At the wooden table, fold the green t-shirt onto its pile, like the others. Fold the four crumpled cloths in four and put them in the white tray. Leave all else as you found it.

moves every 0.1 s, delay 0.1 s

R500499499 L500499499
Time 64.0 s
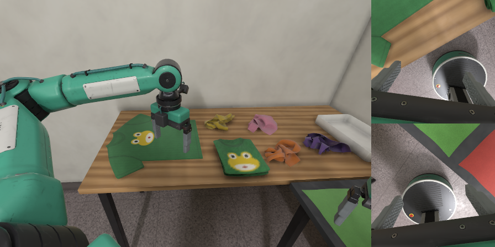C532 R591592291500600501579500438110e647551218 L489588361500600500578500438110e398546351 E537532

E491502
E467507
E433515
E399522
E374528
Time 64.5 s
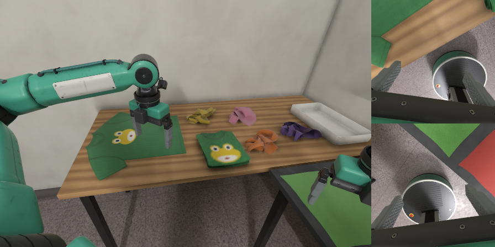C535 R575591310500600500590500456110e645550250 L461587356500600500590500456110e374545326 E525534

E364530
E370529
E392524
E426517
hold
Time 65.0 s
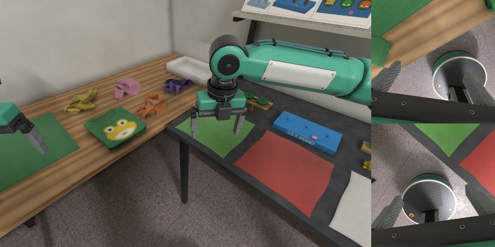C543 R512588340500600500598500517110e604547333 L393584310500600500598500517110e340542235 E489542

hold
hold
hold
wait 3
E507501
E527503
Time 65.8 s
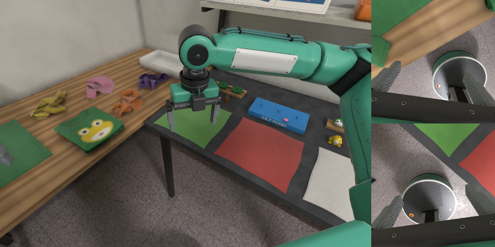C544 R506587341500600500597500523110e598546339 L388583304500600500597500523110e339542227 E486543

E556507
E588511
E617515
E641518
E657520
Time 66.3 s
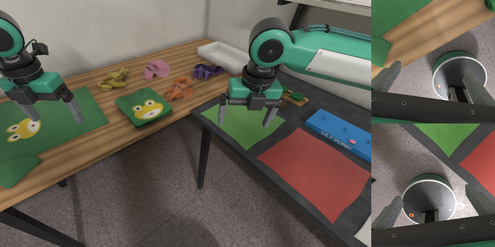C547 R555586327500600500597500478110e636545285 L433582346500600500597500478110e355541298 E512546

E665521
E663521
E653520
E633517
E607514
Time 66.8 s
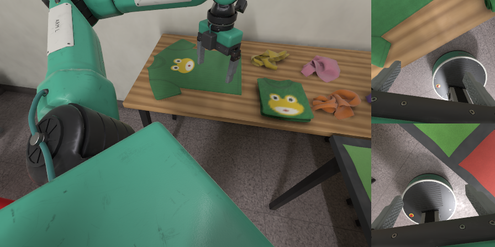C553 R609584256500600500549500413110e633543167 L541580359500600500549500413110e452539384 E560553

E574509
hold
hold
hold
hold
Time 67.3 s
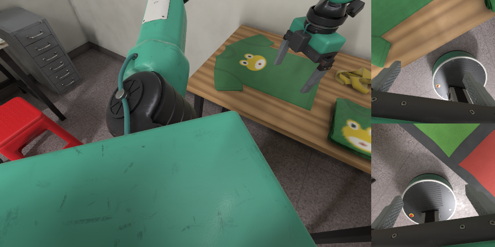C555 R612584228500600500526500403110e612543136 L572579345500600500526500403110e492538391 E574554

hold
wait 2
B501500502
B505502509
B512504520
B520506533
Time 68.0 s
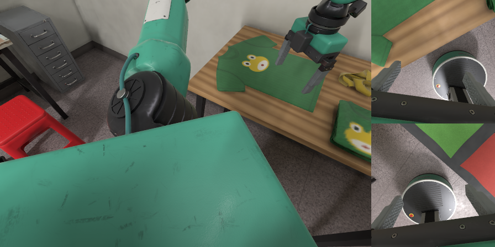C555 R612583228501600501526500403110e612543136 L572579345500600500525500403110e493538392 E574554

B527509545
B532512555
B537514564
B541515572
B544516577
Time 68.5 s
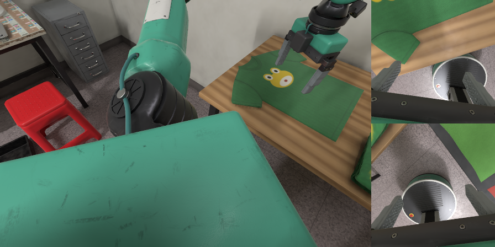C555 R612584228500600500526500403110e612543136 L572579345500600500525500403110e493538391 E574554

B546517579
B547518580
B545517578
B543516575
B540515570
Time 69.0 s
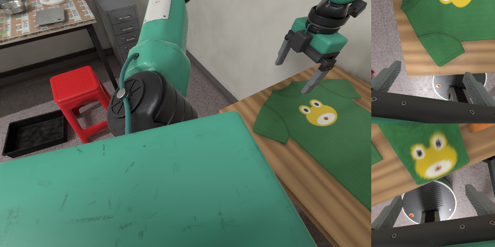C555 R611584227500600500526500403110e611543135 L572579344500600500525500403110e492538391 E574554

B536513562
B531511553
B525509543
B518506531
B510503518
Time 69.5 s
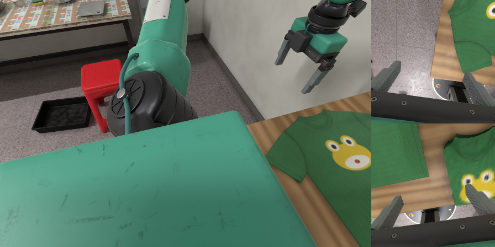C555 R611584227500600500526500403110e611542135 L571580344500600500525500403110e492538390 E574554

hold
hold
hold
hold
hold
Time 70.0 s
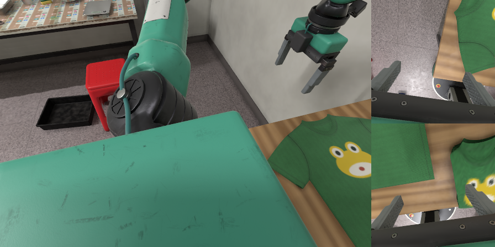C555 R612584227500600500526500403110e612543136 L572579344500600500525500403110e493538391 E574554

hold
hold
hold
R499497499 L499497499
R500492499e500493501 L499491499e502492500
R500485499e500486501 L499484499e502484500
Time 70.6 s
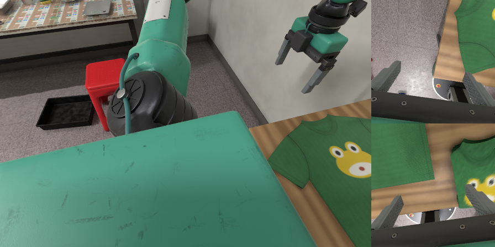C555 R612583227500600500526500403110e612542135 L572579344500600500525500403110e492538391 E574554

R499479499e500480501 L499478499e502478500
R498474499e500478501 L499475499e502477500
R499472499e500476501 L500473499e503476500
R500474499e500477501 L500474499e503476500
R500475499e500477501 L499474499e502476500
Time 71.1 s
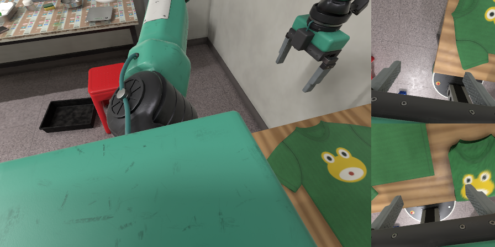C555 R612582227500600500526500403110e612542136 L572578344500600500525500403110e493538391 E574554

R499476499e500478501 L499475499e502477500
R499477499e500479501 L499477499e502478500
R499478499e500479501 L499478499e502478500
R499479499e500479500 L499478499e502478500
R499478499e500479500 L499477499e502477500
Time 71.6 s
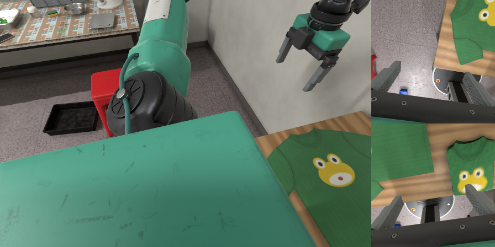C555 R612582228500600500526500403110e612542136 L572578344500600500525500403110e493538391 E574554

R499477499e500479500 L499477499e502477500
R499478499e500479501 L499478498e502477500
R499478499e500479501 L499478499e502478500
R499479499e500480500 L499478499e502478500
R499482498e500482500 L499482499e502479500
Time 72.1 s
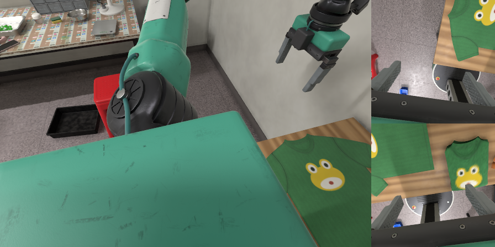C555 R611582228500600500526500403110e612542136 L572578344500600500525500403110e492538391 E574554

R499488498e500487500 L499488499e502484500
Re500493499
L500498499
hold
hold
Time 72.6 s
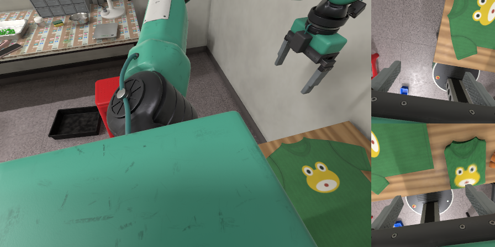C555 R611584227500600500526500403110e612542135 L572579344500600500525500403110e492538391 E574554

hold
R499499499 E498500
E484499
E457497
E424494
E392492
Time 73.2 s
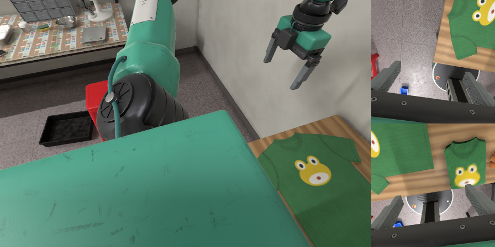C554 R611584243500600500539500408110e624542151 L556579353500600500538500408110e471538388 E566554

E366490
E350489
E344488
E350488
E366490
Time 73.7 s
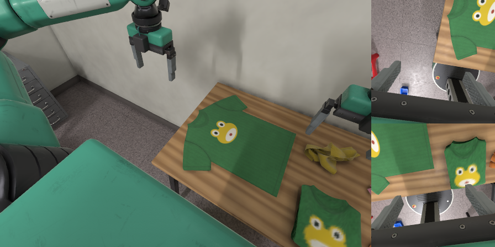C551 R573585315500600500591500459110e645544257 L457581358500600500591500459110e371539325 E523550

E391492
E425494
hold
hold
hold
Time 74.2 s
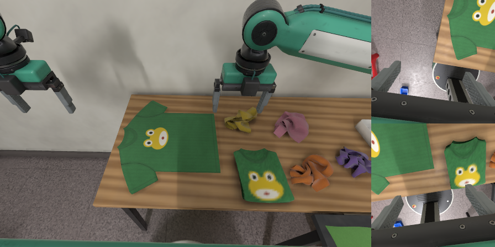C549 R534585337500600500600500498110e623544311 L411581331500600500600500498110e344540268 E500549

hold
hold
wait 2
R501502502500492500493 L502501501500508500493
R500505505500484500487 L503505505500516500487
R500510509500480500500 L505511512500520500500
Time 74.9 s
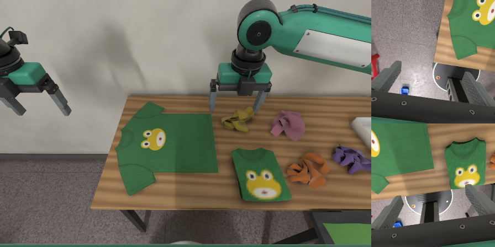C549 R534586338500600500600500506097e622545313 L410582331500600500600500491097e344540268 E500549

R500514514500480500493 L507516518500520500493
R499519519500480500500 L509521523500520500500
R499523522500480500493 L510525527501520500493
R499527525500480500500 L511529530501519500500e513499528
R499529528500480501494 L512531533501519500494
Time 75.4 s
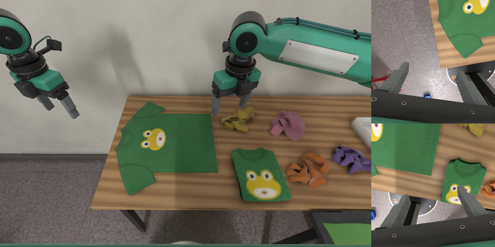C549 R533596347500600500591500541083e619552315 L414593343500600500590500456083e349540279 E500549

R498532530500480501500 L513534536501520500500
R498534530501480500493 L513536538500520500493
R498534531501480500500 L513537539501520501500
R498535532501480500493e485514508 L513538538501520500493e525509536
R499535531501481500500e483513509 L512538536501519500500
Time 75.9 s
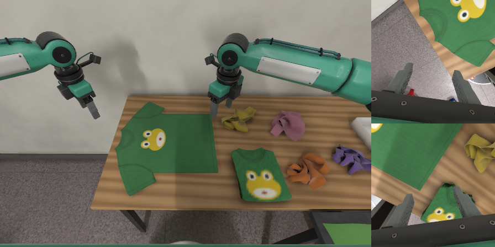C549 R532614364500600499570501571063e612561319 L421612362500600499568500427063e360544296 E500549

R499534529501481500494 L511537535501519500494
R499533527501480500500 L511536532501520500500
R499532525501480501493 L510534529501520500493
R500530521500480501500 L508531525501520500500
R500528517500481500500 L507528521501519500500e520515518
